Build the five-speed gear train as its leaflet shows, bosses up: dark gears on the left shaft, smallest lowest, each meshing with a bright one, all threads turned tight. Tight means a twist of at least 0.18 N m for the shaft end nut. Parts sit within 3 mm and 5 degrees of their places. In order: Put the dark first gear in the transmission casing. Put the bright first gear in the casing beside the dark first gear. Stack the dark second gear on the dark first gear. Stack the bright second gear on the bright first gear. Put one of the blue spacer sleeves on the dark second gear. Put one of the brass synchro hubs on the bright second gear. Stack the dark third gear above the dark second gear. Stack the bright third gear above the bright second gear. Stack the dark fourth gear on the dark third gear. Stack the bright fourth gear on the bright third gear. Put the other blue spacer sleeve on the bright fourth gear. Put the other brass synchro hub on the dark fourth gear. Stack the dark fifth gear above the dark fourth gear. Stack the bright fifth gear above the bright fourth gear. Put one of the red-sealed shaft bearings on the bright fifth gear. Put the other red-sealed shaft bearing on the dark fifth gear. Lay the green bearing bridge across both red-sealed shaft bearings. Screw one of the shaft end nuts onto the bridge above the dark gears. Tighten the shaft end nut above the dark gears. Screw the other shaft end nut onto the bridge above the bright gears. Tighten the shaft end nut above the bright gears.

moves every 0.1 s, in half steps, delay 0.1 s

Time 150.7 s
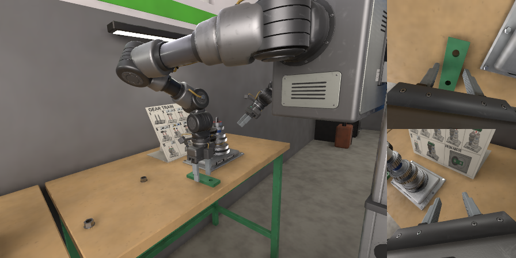C513 R567560522429571502502500600051e675491516 L507589423500600500569500572057e463484399

hold
hold
hold
L500500500500500500460
L500500500500500500460
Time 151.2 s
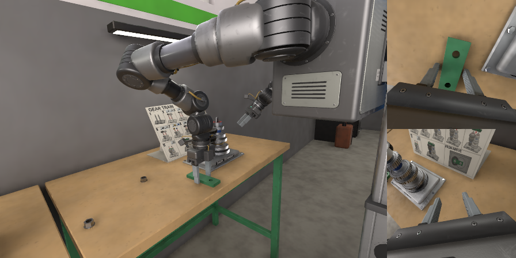C513 R567560522429571502502500600051e675491516 L507591423500600500569500572057e463487399

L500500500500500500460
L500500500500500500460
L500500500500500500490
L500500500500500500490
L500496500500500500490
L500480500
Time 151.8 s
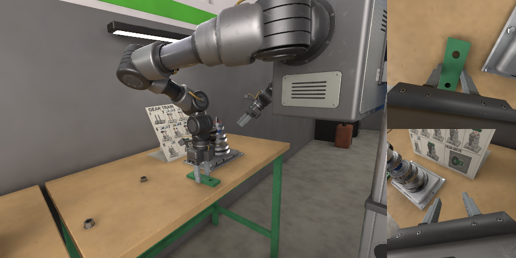C513 R567560522429571502502500600051e675491516 L507591423500600500569500572043e463487399

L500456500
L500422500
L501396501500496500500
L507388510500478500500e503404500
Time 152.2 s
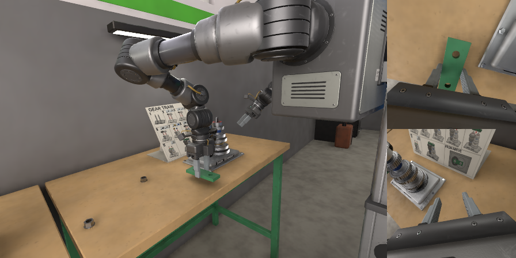C513 R567560522429571502502500600051e675491516 L507583423500600500569500572044e462481398

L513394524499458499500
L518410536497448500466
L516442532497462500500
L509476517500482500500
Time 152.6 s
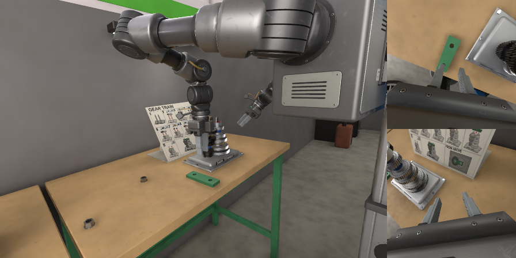C513 R567560522429571502502499600051e675491516 L509562427500600501550499586033e464463399

hold
hold
L494522492500508500540
L490546485500518500540
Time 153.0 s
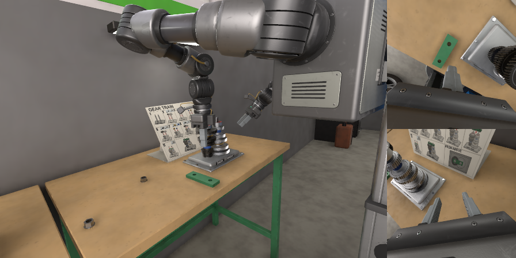C513 R567560522429571502502500600051e675491516 L510559429500600501543499590000e465461400

L485572475500532500540
L481584471500542500540
L483578472500538500540
L490558482500526500540
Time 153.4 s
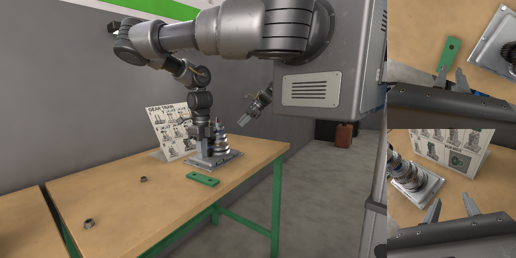C513 R567560522429571502502500600051e675491516 L507572425500600500560500580028e462472398

L496532490500514500500
L500512497
hold
hold
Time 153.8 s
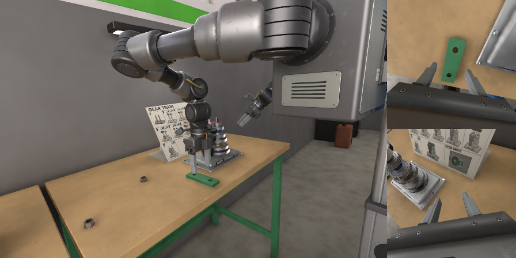C513 R567560522429571502502500600051e675491516 L506580423500600500569500572068e461478396

hold
L500512500
L501526501500498500489e503516506
L501540499e507530507
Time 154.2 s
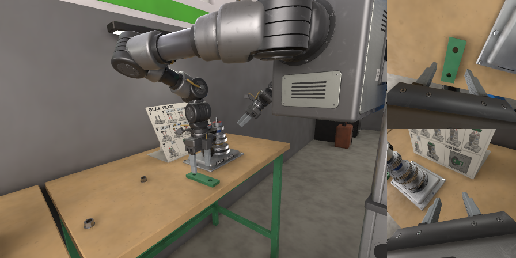C513 R567560522429571502502499600051e675491516 L506580423500600500569500572068e461479396

L500546500e506534506
L501544499
L500532500
hold
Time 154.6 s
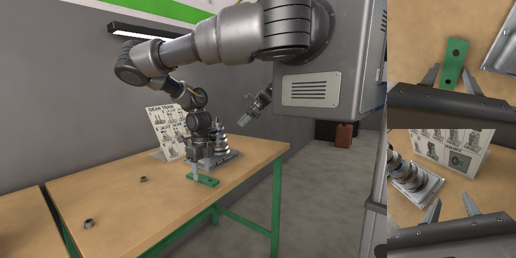C513 R567560522429571502502500600051e675491516 L506588423500600500569500573057e462485398

L500506500
hold
hold
hold
L500498500500500500460
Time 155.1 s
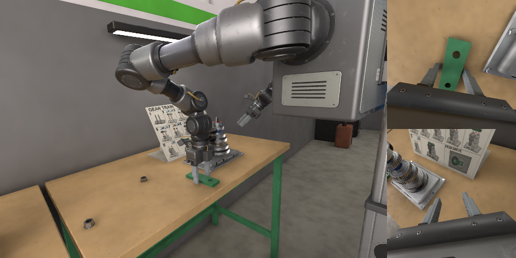C513 R567560522429571502502500600051e675491516 L506591423500600500569500573057e462487398

L500498500500500500460
L500500500500500500460
L500500500500500500460
L500500500500500500490
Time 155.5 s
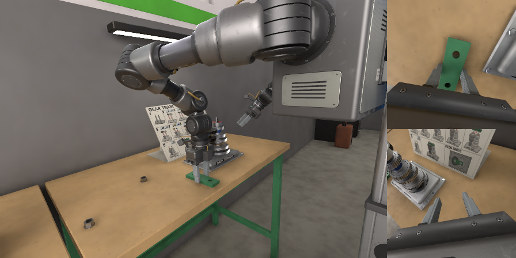C513 R567560522429571502502500600051e675491516 L506591423500600500569500573043e462487397

L500500500500500500490
L500490500500500500490
L500470500
L500440500
L501408499
L503390506500488500500e501410499
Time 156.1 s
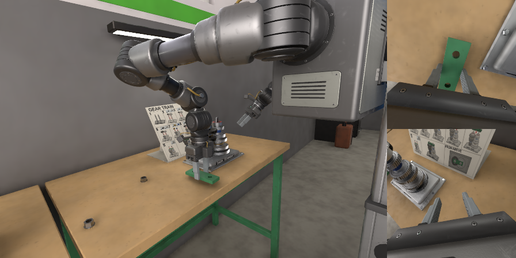C513 R567560522429571502502500600051e675491516 L506585423500600500568500573043e462483397

L509388517500468500500e509402505
L516398532499452501500e519414518
L522414543499446501500e527430526
L524430548500446500500e527448526
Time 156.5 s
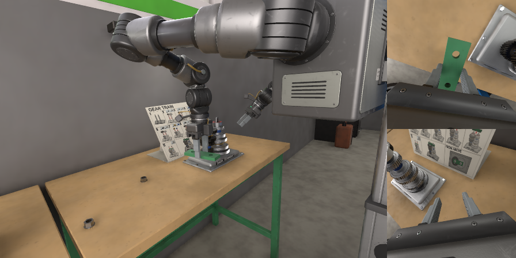C513 R567560522429570502502499600051e675491516 L508564426500600501554499584043e463465398

L522438549500446500500e530450526
L522440549500446500500
L521444548499446499500
L521444551501446499500
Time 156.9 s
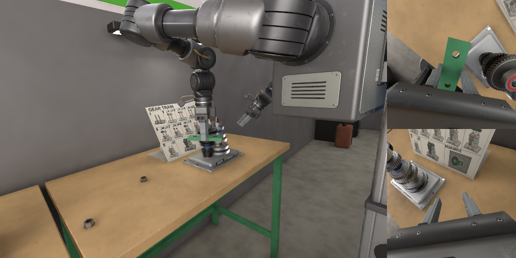C513 R567560522429571502502500600051e675491516 L512552435500600500520500598043e469455403

L522448549500446500500
L524450550500446500500
L526452553500446500500
L529458559500446500500e542474535
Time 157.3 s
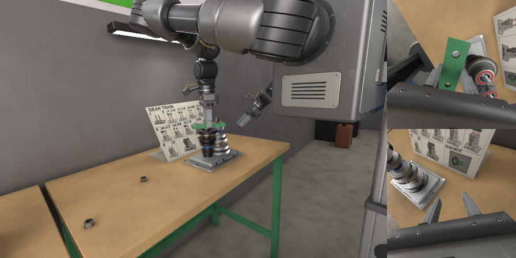C513 R567560522429571502502500600051e675491516 L516541445500600500483500599043e474449408

L534464566500446500500e556464540
L538476570500448500500e562468543
L541488573501450501500e562488548
L538500567501458501500e552510547
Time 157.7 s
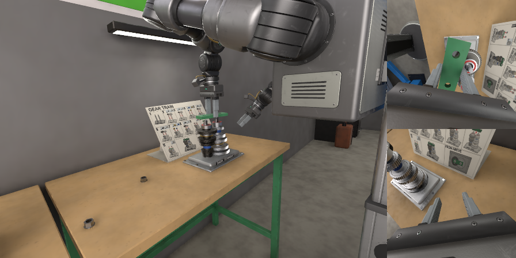C513 R567560522429571502502500600051e675491516 L523534457500600499449501586043e484443415

L531508555501470499500e540516539
L518510534501484499500
L509504514
L501500501501498501500
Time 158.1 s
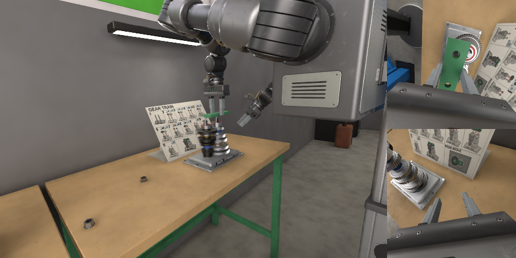C513 R567560522429571502502500600051e675491516 L529535469500600500431500572043e493445423

hold
hold
L489498512
L476500522
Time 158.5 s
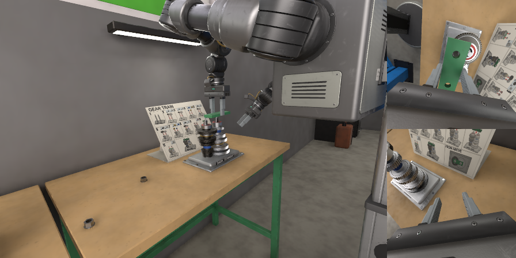C513 R567560522429571502502500600051e675491516 L529536469500600500430500572043e493445423

L468504527
L468508527
L478512520
L489516512
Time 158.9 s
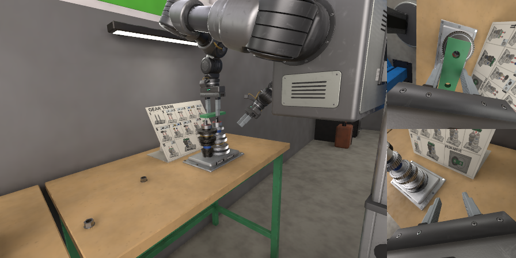C513 R567560522429571502502500600051e675491516 L524536474500600500430500572043e494446424

L497518503
L500516500
L501516499
L501520499
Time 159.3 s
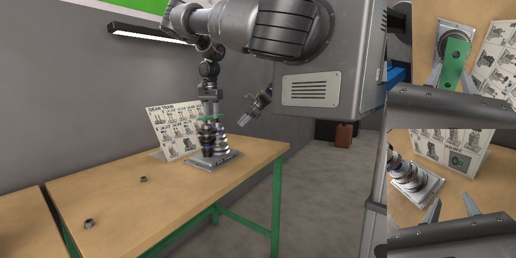C513 R567560522429571502502500600051e675491516 L522540475500600500430500572043e494449425

L501524499
L500524500
L500516500
hold
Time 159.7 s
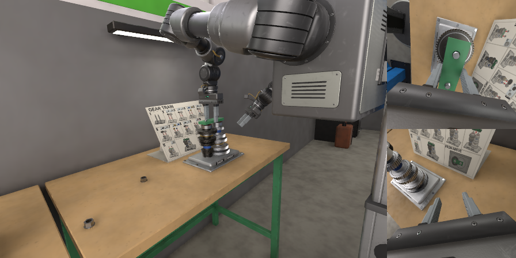C513 R567560522429571502502500600051e675491516 L523545475500600500430500572043e493452426

hold
hold
L500500500500500500515
hold
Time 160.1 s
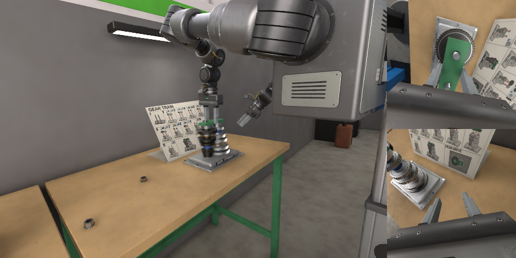C513 R567560522429571502502500600051e675491516 L523545475500600500430500572043e493453426

hold
hold
L500490497
L500472497
L487462485500498500500
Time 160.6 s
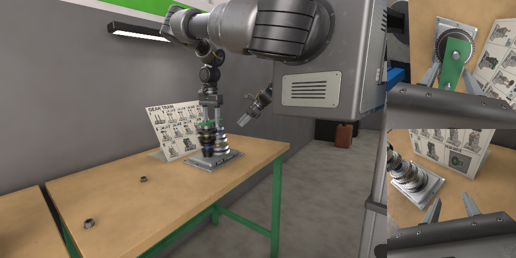C513 R567560522429571502502500600051e675491516 L523545475500600500430500572058e493453426

L468464464500496500500e465470464
L445478436499492499487e440472442
L423492412499488499500
L409506398500484500500
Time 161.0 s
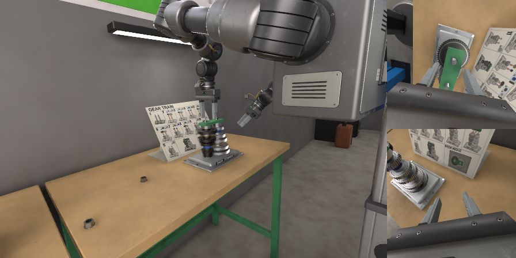C513 R567560522429570502502500600051e675491516 L517539469500600500428500570058e487447420

L403518393500480500500
L405526394500478500500
L406534396499478499500e423520395
L408540397499478499500
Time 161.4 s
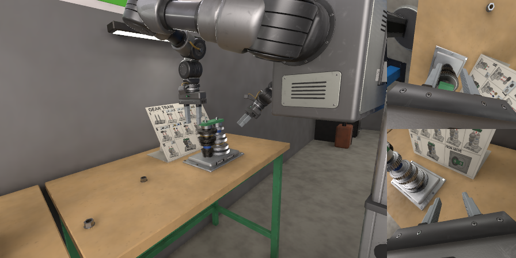C513 R567560522429571502502500600051e675491516 L499541449500600501420499560045e469449401

L406544399500478500500
L408550400499478501500
L406554401499476501500e456538393
L409556404500476500500e465540395
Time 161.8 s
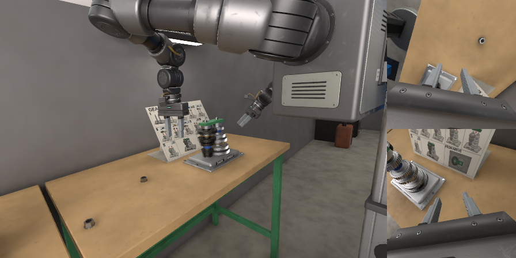C513 R567560522429571502502500600051e675491516 L481550429500600501412500548045e456455379

L409556404500478500500e473538393
L410558403500480500500e480544394
L409556404500480500500e485556391
L409554401500480500500e492556393
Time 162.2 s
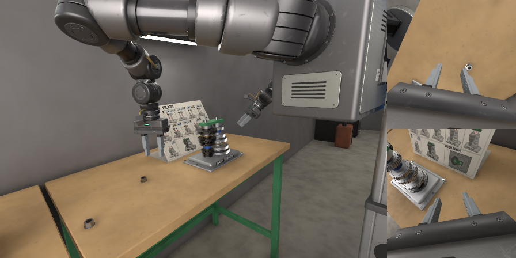C513 R567560522429571502502500600051e675491516 L463561410500600500406500534045e450463358

L409550398499482501500e500546400
L409544398500486503500e505542399
L409540396
L412534396
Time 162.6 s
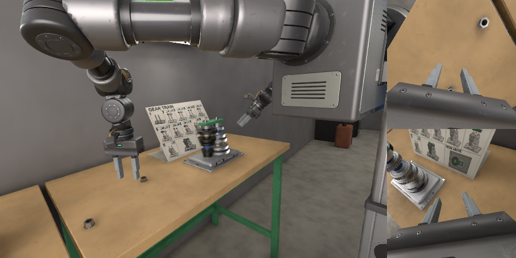C513 R567560522429571502502500600051e675491516 L445571391501600500402501522045e449473337

L419530403500498500500
L431524419
L449518443
L470510465
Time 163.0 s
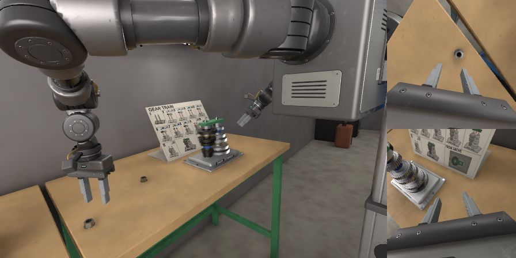C513 R567560521429571502502499600051e675491516 L429578372501600500402501520045e452478324

L488504486
hold
L500500500
hold
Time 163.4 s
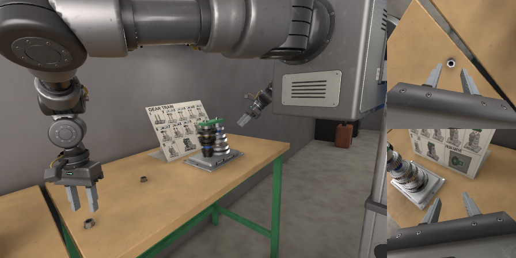C513 R567560522429571502502500600051e675491516 L425579367500600500402500520045e453478322

L500502500
L503512500
L503524500500500500489
L504540499
L503548500
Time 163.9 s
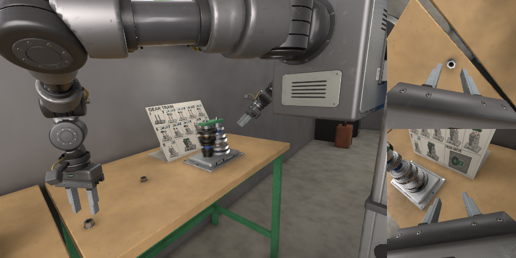C513 R567560522429571502502500600051e675491516 L425581367500600500402500520045e452479323

L503542500
L501532501
L500516500
hold
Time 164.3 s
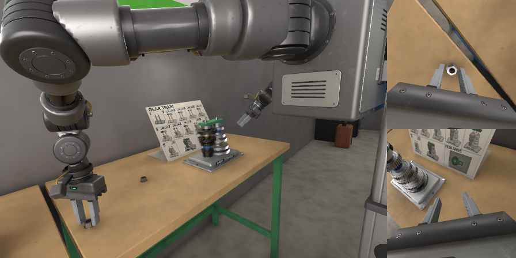C513 R567560522429571502502500600051e675491516 L426590367500600500402500520034e452482326

hold
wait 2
L500500500499500501466
hold
hold
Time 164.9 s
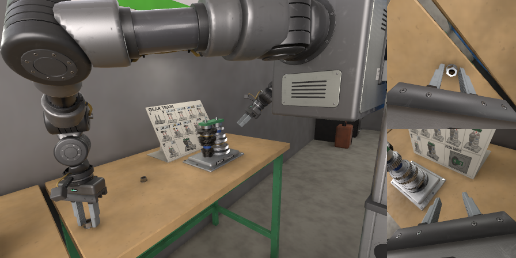C513 R567560522429571502502500600051e675491516 L425590367500600500402500520034e452483326

hold
hold
hold
L501488499
L501468499
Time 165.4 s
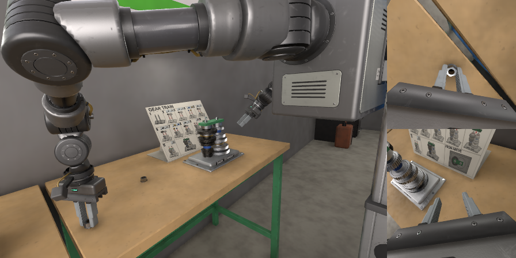C513 R567560522429571502502500600051e675491516 L426590367500600500402500520021e452483326

L500442500
L500418500
L507408507
L520412522
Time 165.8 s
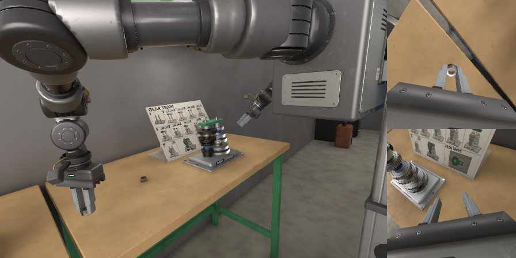C513 R567560522429571502502500600051e675491516 L426578367499600500402499520021e453479322

L540424545
L561434570e492472528
L577442588e487470548
L584448597e484468565
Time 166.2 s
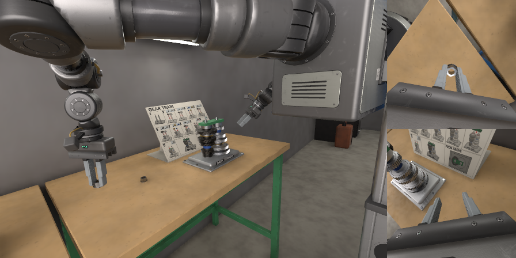C513 R567560521429571502502499600051e675491516 L434563377499600500402499520021e453474322

L587454597e486462581
L588458596e489454592
L588458599501498499500e493452596
L588460599501496499500e501446603
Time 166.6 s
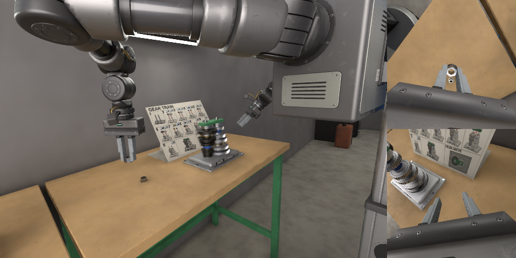C513 R567560522429571502502500600051e675491516 L451554396499600500402499520021e450467337

L588462599501494499500e508450610
L590462597500494497500e515456614
L590462597e522464616
L590462597501496499500e535452620
